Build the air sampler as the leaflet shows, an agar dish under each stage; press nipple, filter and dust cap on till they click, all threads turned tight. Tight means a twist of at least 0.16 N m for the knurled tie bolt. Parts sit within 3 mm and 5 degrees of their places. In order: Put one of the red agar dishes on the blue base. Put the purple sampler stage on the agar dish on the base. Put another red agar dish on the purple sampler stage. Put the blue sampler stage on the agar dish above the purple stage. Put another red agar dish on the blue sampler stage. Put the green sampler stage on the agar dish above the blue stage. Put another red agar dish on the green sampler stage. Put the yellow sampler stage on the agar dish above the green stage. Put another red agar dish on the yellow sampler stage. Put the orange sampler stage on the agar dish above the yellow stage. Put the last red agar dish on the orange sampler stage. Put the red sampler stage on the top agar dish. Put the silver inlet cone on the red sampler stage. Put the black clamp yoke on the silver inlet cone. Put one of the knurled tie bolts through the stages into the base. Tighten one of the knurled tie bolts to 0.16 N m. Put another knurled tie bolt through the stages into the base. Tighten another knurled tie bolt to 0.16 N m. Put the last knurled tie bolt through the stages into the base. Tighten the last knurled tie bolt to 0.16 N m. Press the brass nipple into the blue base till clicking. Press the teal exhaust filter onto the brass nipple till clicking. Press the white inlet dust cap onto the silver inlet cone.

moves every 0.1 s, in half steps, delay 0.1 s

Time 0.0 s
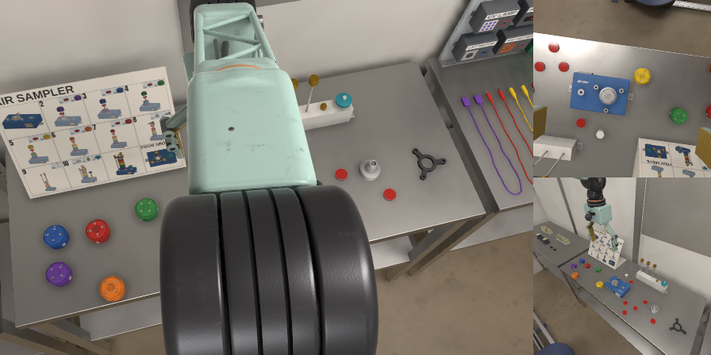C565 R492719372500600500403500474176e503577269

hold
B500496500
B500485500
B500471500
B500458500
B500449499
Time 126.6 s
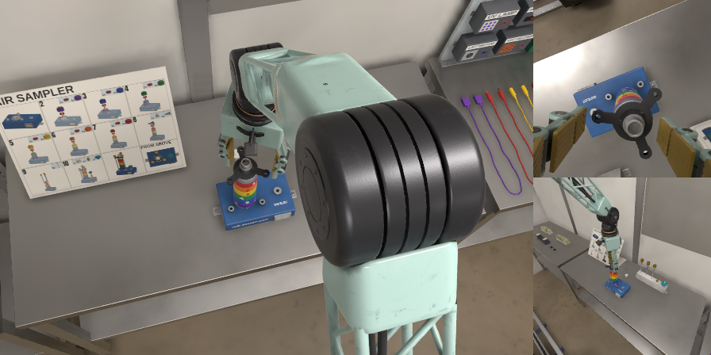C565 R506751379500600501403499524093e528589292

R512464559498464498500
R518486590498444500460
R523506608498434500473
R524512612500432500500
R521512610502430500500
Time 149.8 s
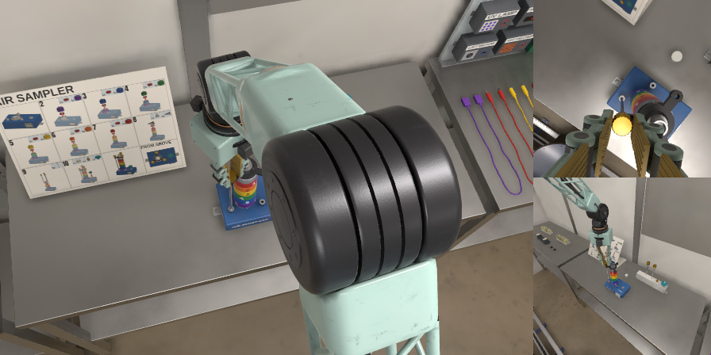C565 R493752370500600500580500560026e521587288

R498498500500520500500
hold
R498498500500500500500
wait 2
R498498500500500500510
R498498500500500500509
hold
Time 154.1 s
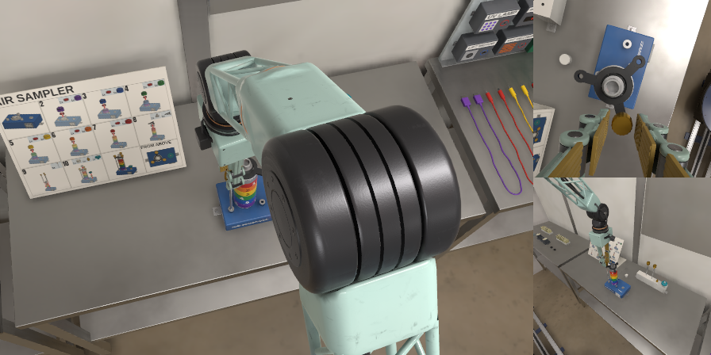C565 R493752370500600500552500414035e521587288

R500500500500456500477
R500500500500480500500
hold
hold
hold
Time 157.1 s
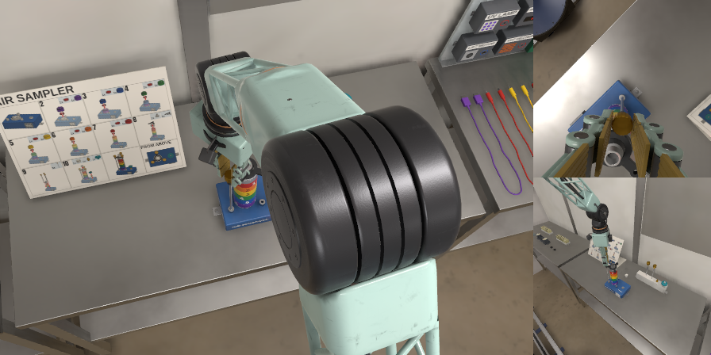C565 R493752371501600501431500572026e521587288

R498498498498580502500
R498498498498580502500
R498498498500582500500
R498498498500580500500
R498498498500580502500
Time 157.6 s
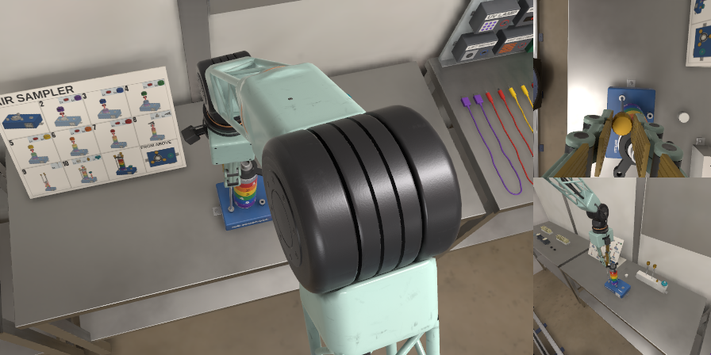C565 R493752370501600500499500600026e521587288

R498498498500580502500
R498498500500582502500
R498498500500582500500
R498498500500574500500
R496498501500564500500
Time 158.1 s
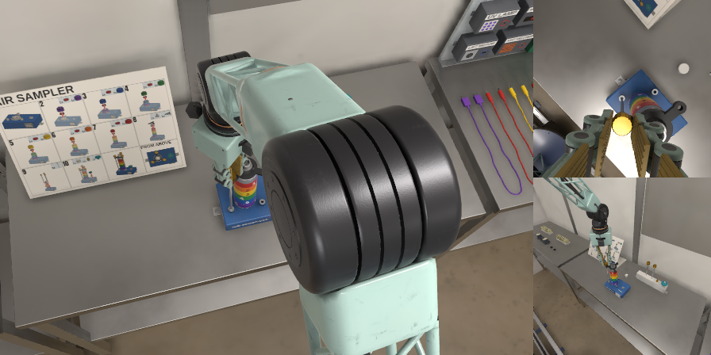C565 R493752370500600500568500573026e521587288

R498498500500546502500
hold
R498498500500504500500
hold
hold
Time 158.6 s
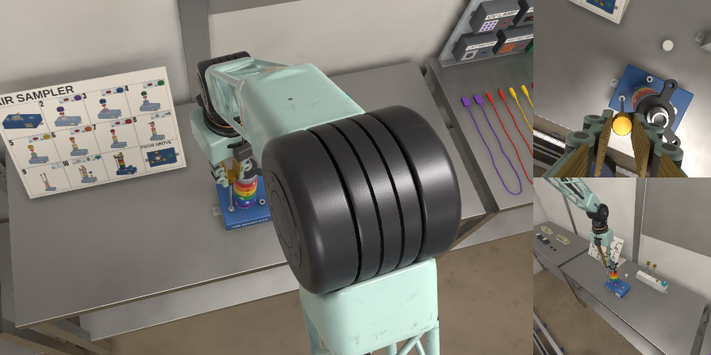C565 R493752370500600500585500552026e521588288

hold
R498498500500498502510
R498498500500498502509
hold
R498498500500500500500
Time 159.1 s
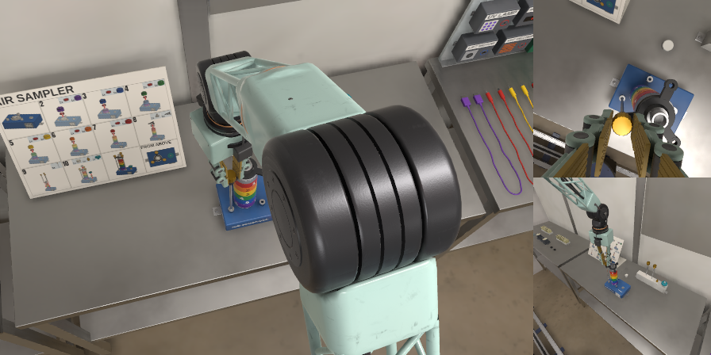C565 R493752370500600500585500553035e521587288

hold
hold
R500500500500488500500
R500500500500466500500
R500500500500444500500
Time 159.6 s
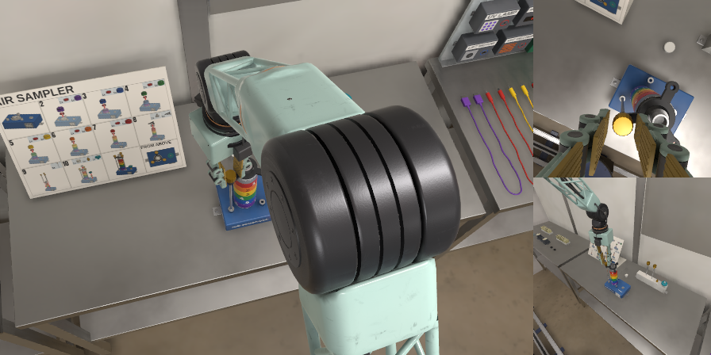C565 R493752370500600500579500562035e521587288

R500500500500428500500
R500500500500420500500
R500500500500420500500
R500500500500420500500
R500500500500420500500
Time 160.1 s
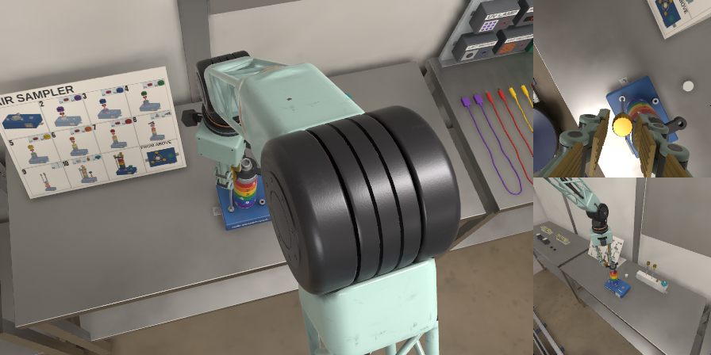C565 R493752370500600500518500598035e521587288

R500500500500418500500
R500502500500418500500
R500500500500420500500
R500500500500420500500
R500500500500420500500
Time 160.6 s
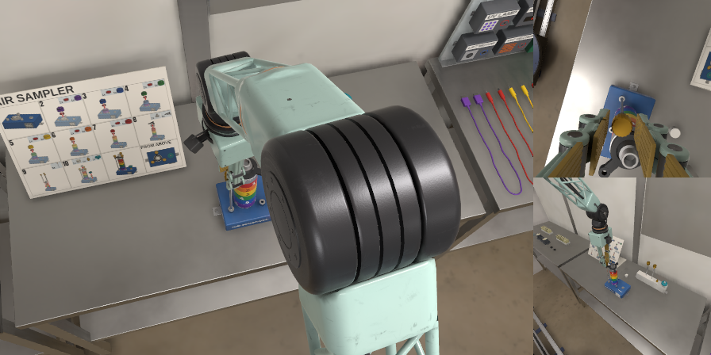C565 R493752370500600500445500584035e521587288

R500500500500420500500
R500500500500420500500
R502500500500420500500
R500500500500420500500
R500500500500420500500
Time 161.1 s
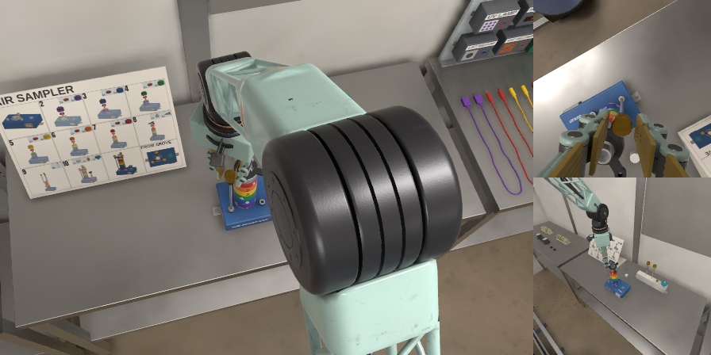C565 R493752370500600500403500524035e521587288

R500500500500418498500
R500500500500420498500
R500500500500420500500
R500500500500420500500
R500500500500418500500
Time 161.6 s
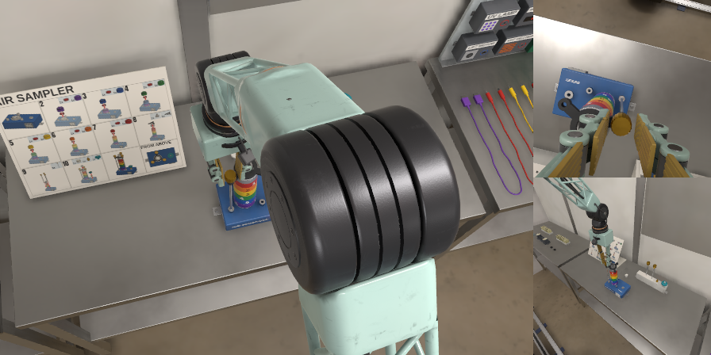C565 R493752370500600500413500450035e521587288

R498502500500420500500
R500500500500420500500
R502500500500420500500
R500500500500418500500
R500500500500420500500
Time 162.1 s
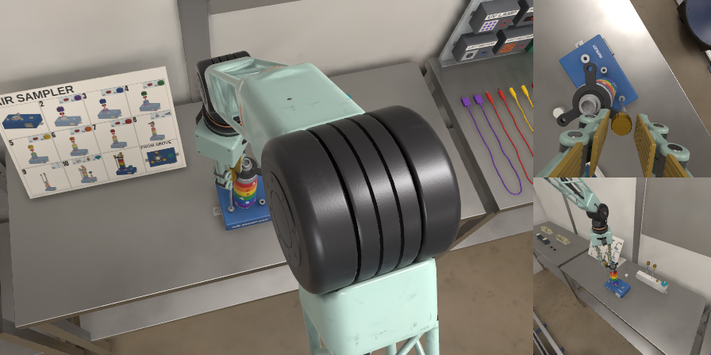C565 R493752370500600500472500404035e521587288

R500500500500420500500
R500500500500420500500
R500500500500420500500
R500500500500420500500
R500500500500424500500
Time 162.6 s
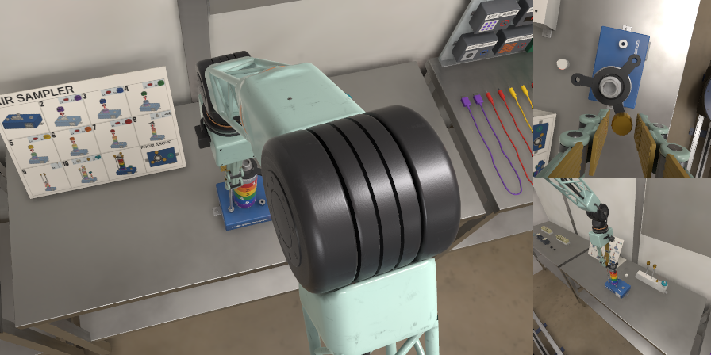C565 R493752370500600500545500411035e521587288

R500500500500434500500
R500500500500456500477
R500500500500480500500
hold
hold
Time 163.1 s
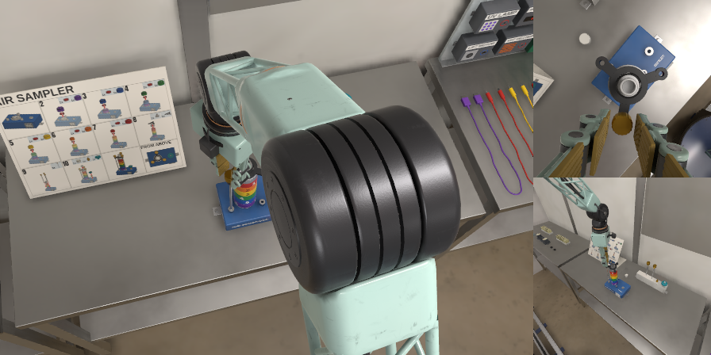C565 R493752370500600500573500432026e521587288

hold
hold
R500500500500514500500
R500500500500536500500
R500500500500556500500
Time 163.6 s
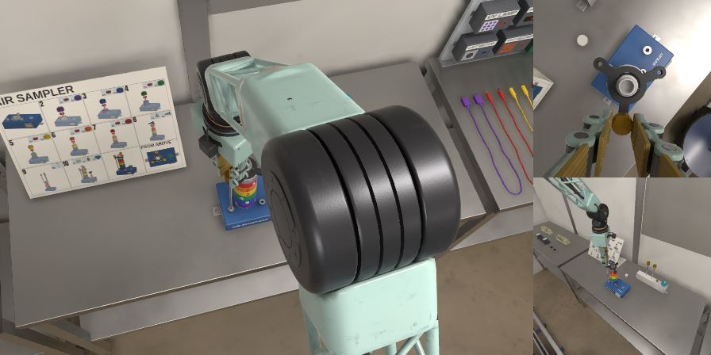C565 R493752370500600500564500423026e521587288

R500500500500570500500
R500500500500578500500
R500500500500580500500
R500500500500580500500
R500500500500580500500
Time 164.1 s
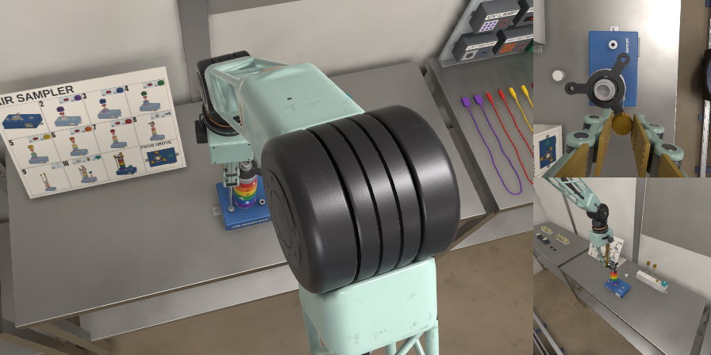C565 R493752371500600500498500400026e521587288

R500500500500580500500
R500500500500582500500
R502500498500580500500
R500500498500580500500
R500500498500580500500
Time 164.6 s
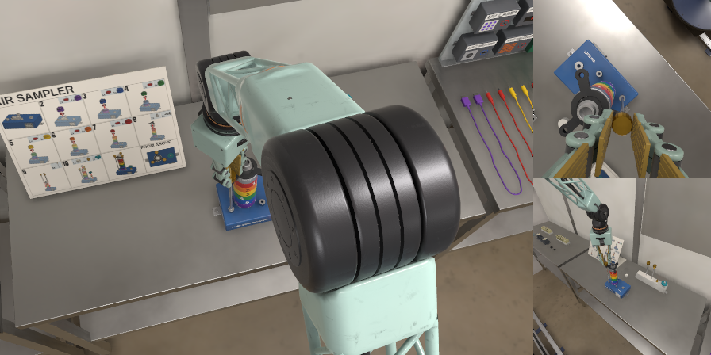C565 R493752371500600500430500429026e521587288

R500500498500582500500
R500500498500580500500
R500500498500580500500
R500500498500582500500
R500500498500580500500
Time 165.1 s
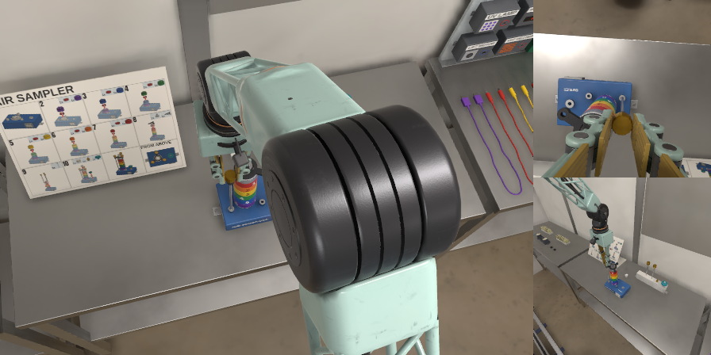C565 R493752371500600500400500497026e521587288

R500500498500580500500
R500500498500582500500
R500500498498582500500
R498500498498580500500
R498500498500580500500
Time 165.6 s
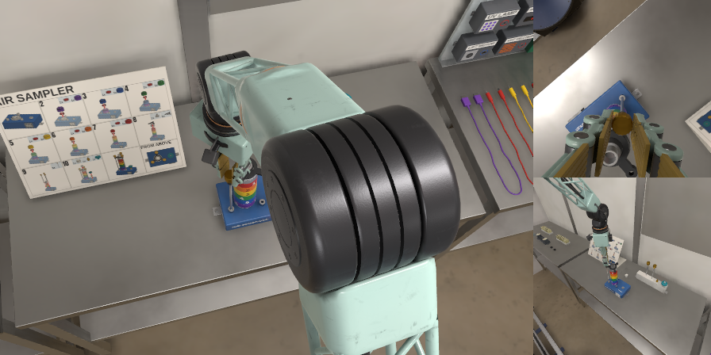C565 R493752371500600500425500567026e521588288

R498500498500580500500
R498500498500580502500
R498500498500580502500
R498500498500580502500
R498500498500580502500
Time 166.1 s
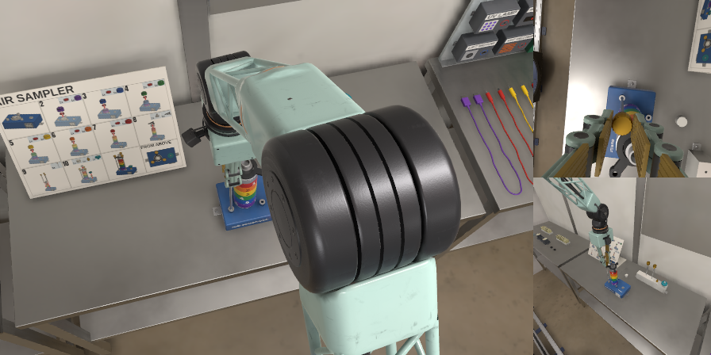C565 R493752371500600500491500600026e521587288

R498500498500580502500
R498500500500582500500
R498500500500582500500
R498500500500580502500
R498500500500574502500
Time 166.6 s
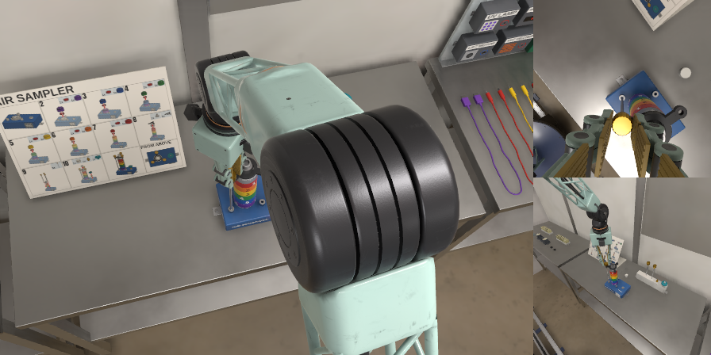C565 R493752370500600500562500578026e521588288

R498500500500566500500
R498500500500546500500
R498500500500520500500
hold
hold
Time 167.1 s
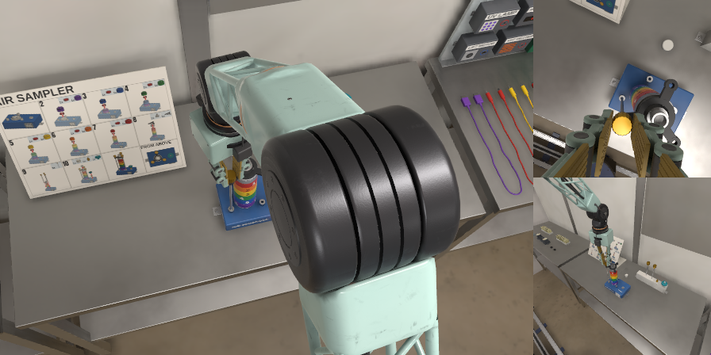C565 R493752370500600500585500552026e521588288

R500500500500500500500
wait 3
R500500500500500500510
R500500500500500500509
hold
hold
R500500500500498500500
R498500500500480500500
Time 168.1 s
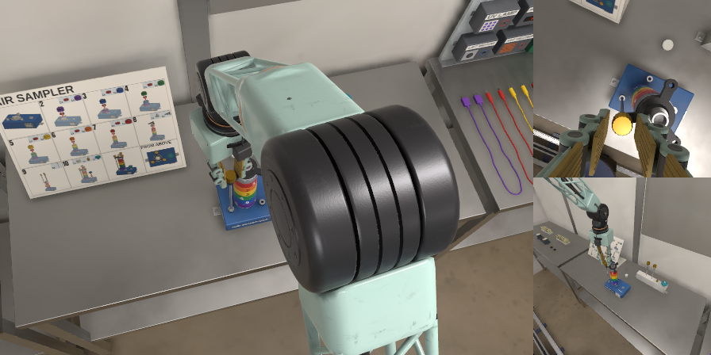C565 R493752370500600500585500552035e521588288

R498500500500458502500
R498500500500438500500
R500500500500426500500
R500500500500420500500
R502500500500420500500
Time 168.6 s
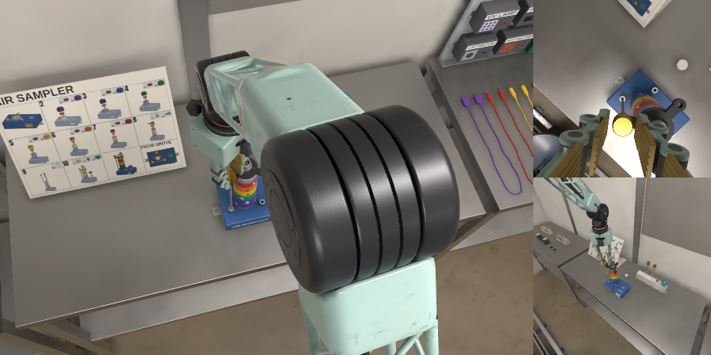C565 R493752370500600500549500587035e521588288

R500498500500420500500
R500500500500420500500
R500500500500420500500
R500500500500418500500
R500500500500418500500
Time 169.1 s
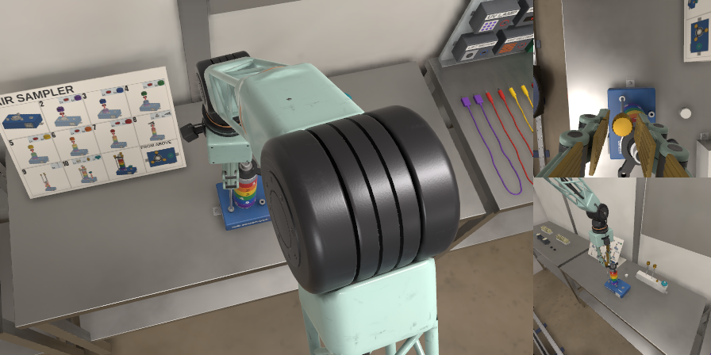C565 R493752370500600500476500597035e521587288

R500500500500420500500
R500500500500420500500
R500500500500420500500
R500500500500420500500
R500500500500420500500
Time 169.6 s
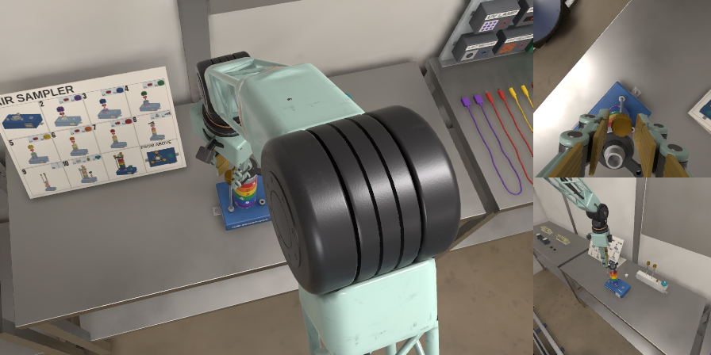C565 R493752370500600500416500554035e521587288

R500500500500420500500
R500500500500420500500
R500500500500420500500
R500500500500420500500
R500500500500420500500
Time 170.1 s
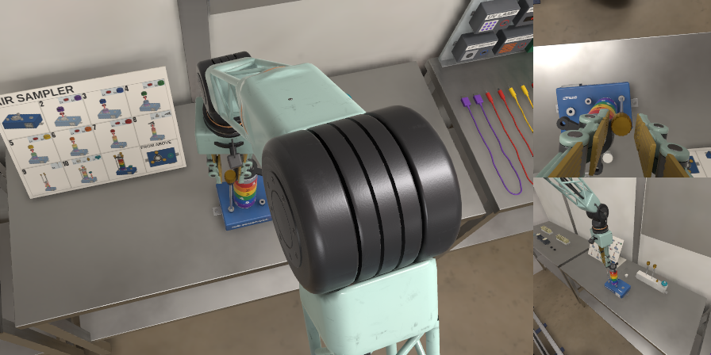C565 R493752370500600500402500481035e521587288

R500502500500420500500
R500502500500420498500
R500500500500420498500
R500500500500420500500
R500500500500420500500
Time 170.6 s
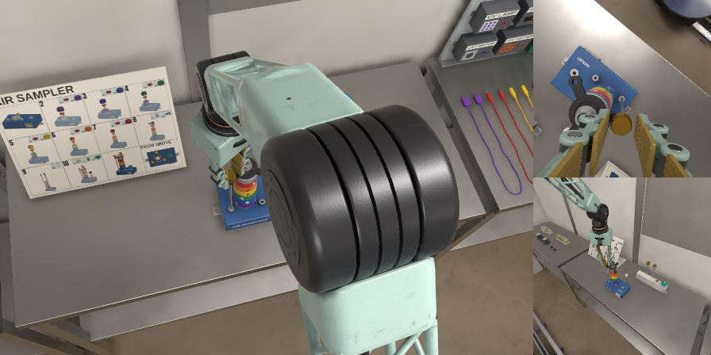C565 R493752370500600500442500419035e521588288

R500500500500420500500
R500500500500420500500
R502500500500420500500
R500500500500418500500
R500500500500418500500
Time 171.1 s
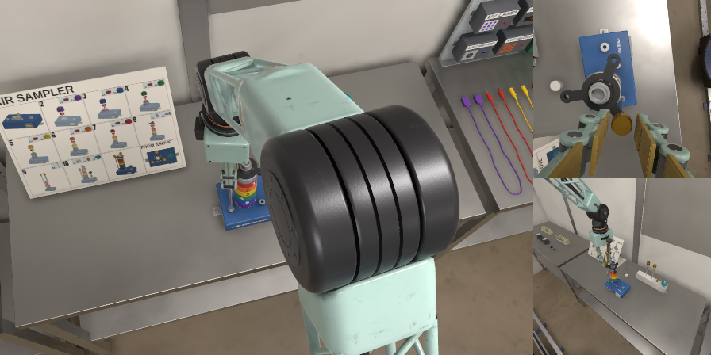C565 R493752370500600500514500401035e521588288

R500500500500420500500
R500500500500430500500
R500500500500440500477
R500500500500462500500
hold
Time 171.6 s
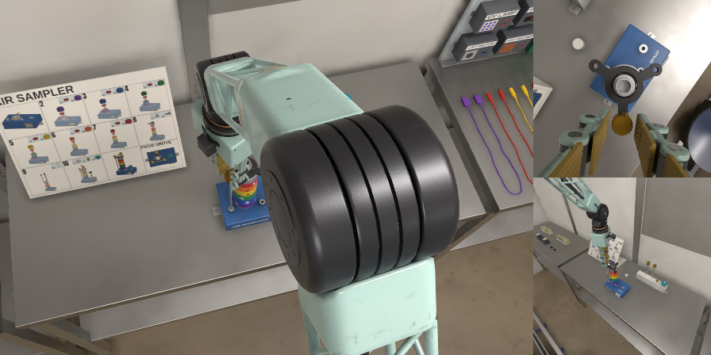C565 R493752370500600500571500430034e521588288

hold
hold
R500500500500518500500
R500500500500542500500
R500500500500562500500
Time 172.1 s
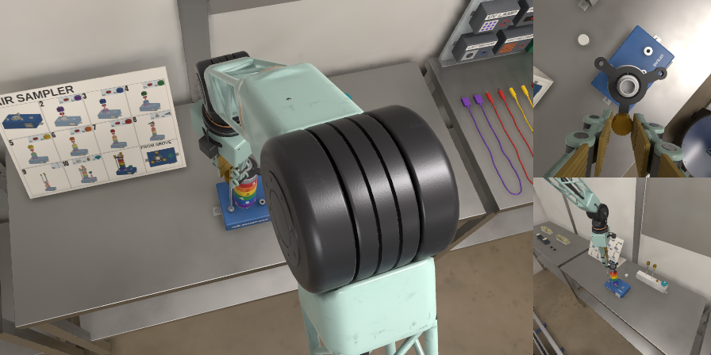C565 R493752370500600500566500425026e521588288

R500500500500574500500
R500500500500580500500
R500500500500580500500
R500500500500580500500
R500500500500580500500
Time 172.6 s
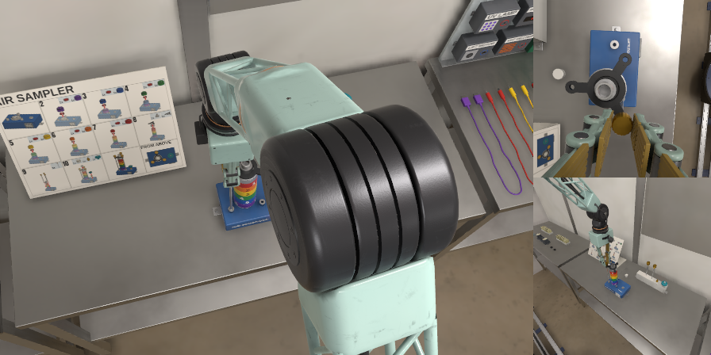C565 R493752371500600500501500400026e521588289

R500500500500580500500
R500500498500582500500
R500500498500580500500
R500500498500580500500
R500500498500580500500
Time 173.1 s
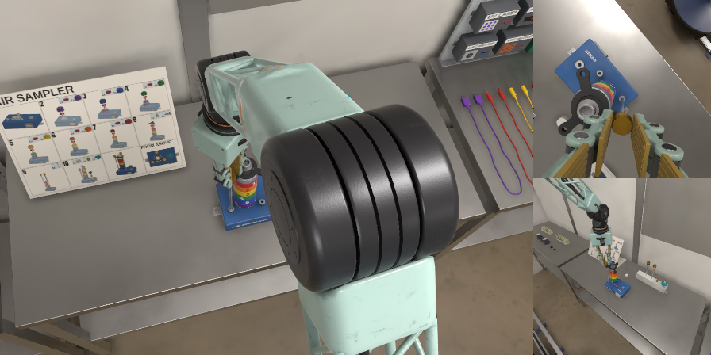C565 R493752371500600500432500426026e521588289

R500500498500580500500
R500500498500582500500
R500500498500580500500
R500500498500580500500
R500500498500580500500
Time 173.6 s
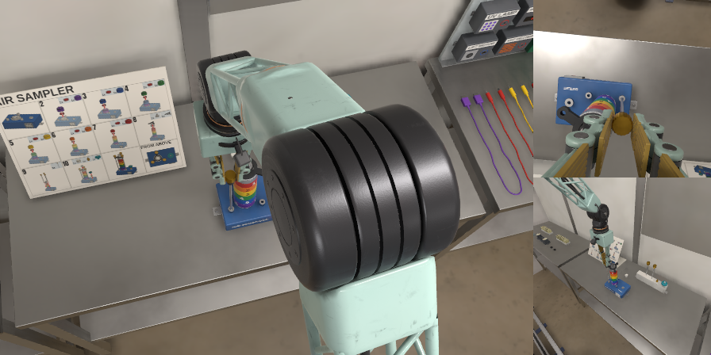C565 R493752371500600500400500493026e521588289

R500500498500580500500
R498500498500580500500
R498500498500582500500
R498500498500582500500
R498500498500580500500
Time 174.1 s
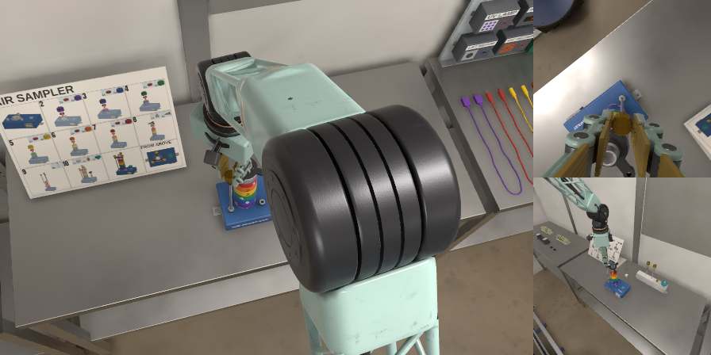C565 R493752371500600500423500564026e521588288

R498500498500580500500
R498500498500580500500
R498500498498580502500
R498500498498580502500
R498498498500570502500
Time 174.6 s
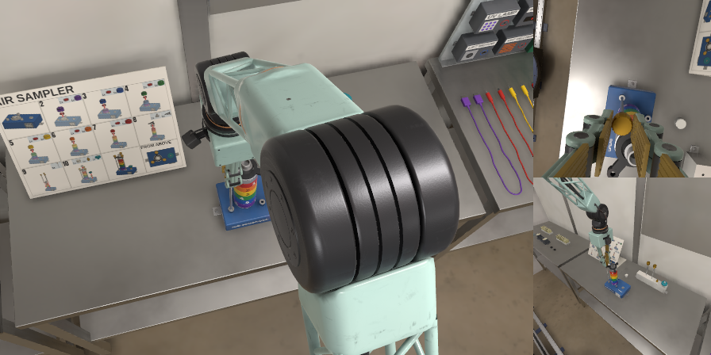C565 R493753371500600500488500599026e521588288

R498498498500560500500
R498498498500554500500
R498498500500552500500
R498498500500552500500
R498498500500552502500
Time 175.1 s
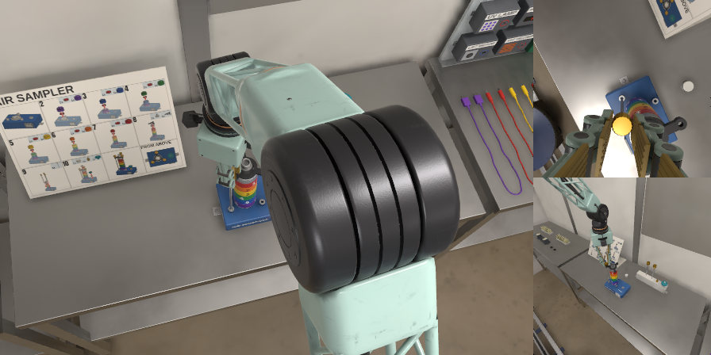C565 R493753370501600500540500591026e521588288

R498498500500554502500
R498498498500554500500
R500500498502554500500
R500500498500552500500
R500500498500536500500
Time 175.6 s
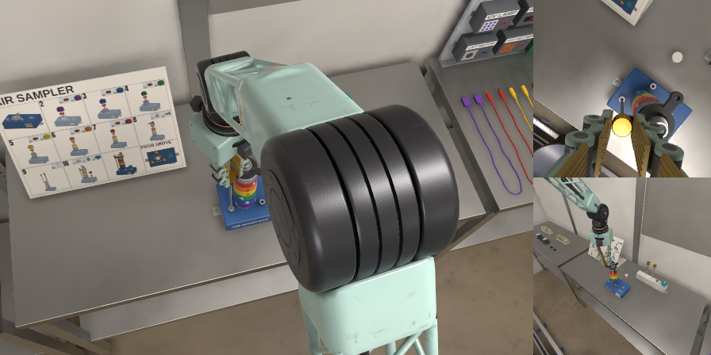C565 R493752371500600501579499562026e521587288

R500500498498516500500
hold
hold
R500500498500502500510
R500500498500500500509
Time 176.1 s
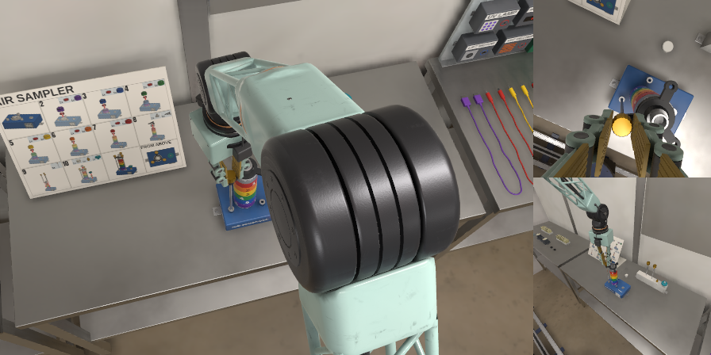C565 R493752371500600500585500553026e521587288

hold
hold
hold
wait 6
R502500500
hold
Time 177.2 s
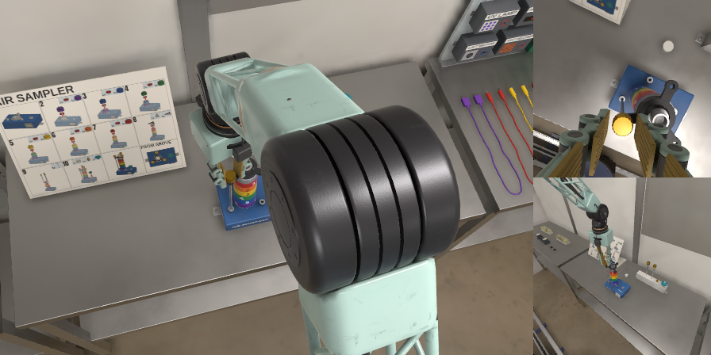C565 R493752370500600500585500553035e521587288

hold
hold
R500484500
R500470502
R506466511500492500500
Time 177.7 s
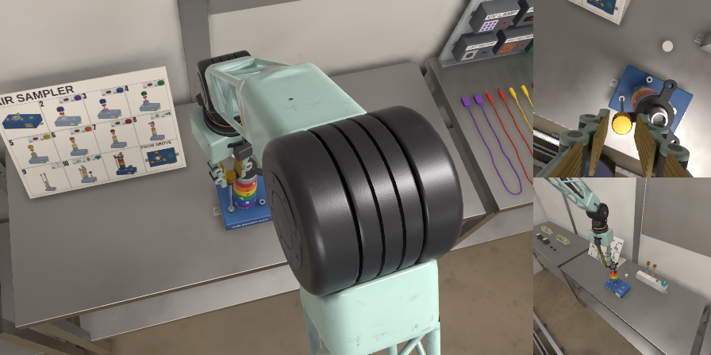C565 R493749370500600501585500553035e522586287

R513474526498480500506
R525486550498460500500
R537494571500440500500
R545502581500432500500
R545504583500430500500
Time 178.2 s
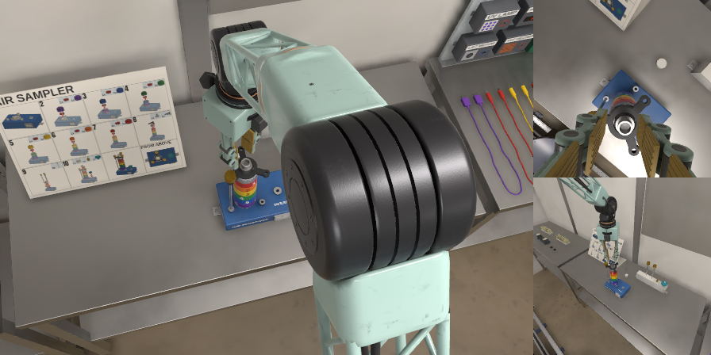C565 R501746384500600499557501582041e526591294

R546502585502430500500
R546502585504430499500
R546502585504430499500
R545502583504430499500
R546504585504430499500
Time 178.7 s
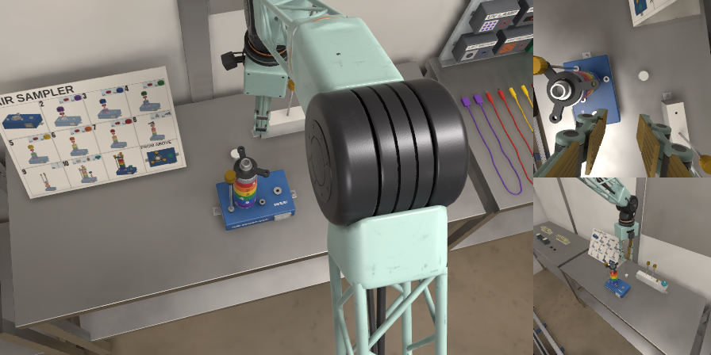C565 R513746407500600499494501600041e532602308

R545504583504430499500
R546502585504430499500
R546502585504432499500
R546504585504432499500
R545508581504432499500
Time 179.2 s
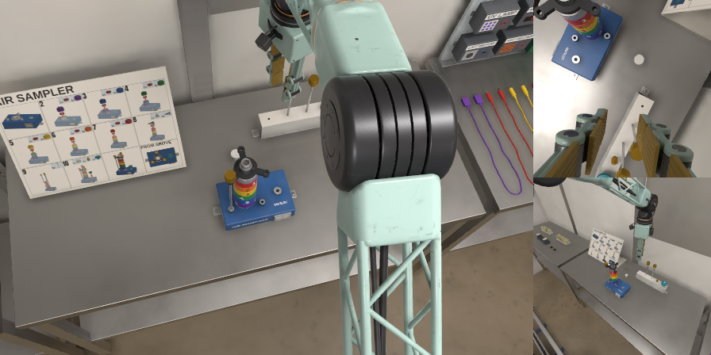C565 R525746430500600498434501575041e538618322

R536516569504444499500
R527526552504458499500
R513532528504478499500
R504530510
R498516500504500499500
